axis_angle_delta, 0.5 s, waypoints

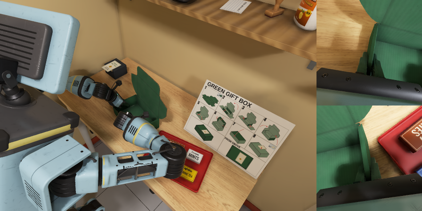R 504 -198 28, 57 -19 -80, -33 -95 0, 9. L 582 17 40, 58 -21 -78, -34 -94 0, 11. Base. Camera 4 -620 902, 56 40 -72, 58 -82 0

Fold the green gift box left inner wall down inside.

right position: 0.0 -0.2 -0.4; rotation: -0.49 -0.87 0.07 1.1; gripper: 0.8
left position: 0.4 0.5 -3.2; rotation: 0.83 -0.09 0.55 0.9; gripper: 0.7
base: 0.0 0.0 0.0
